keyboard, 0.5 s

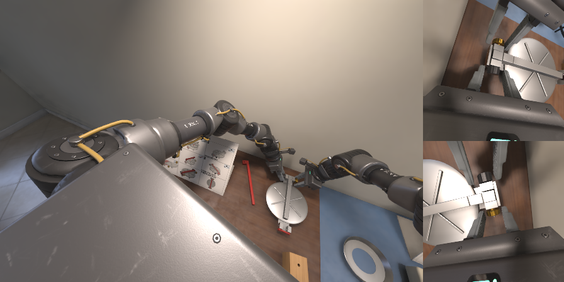R 445 701 290, -23 96 13, 41 -3 91, 36. L 373 697 323, 50 77 -40, -40 -20 -89, 39. Base. Camera 749, 0 78 62, 100 0 0

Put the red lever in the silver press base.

R> a5 r51 s12 e6 j3 z6 L> a29 r35 s4 k3 q11 j9
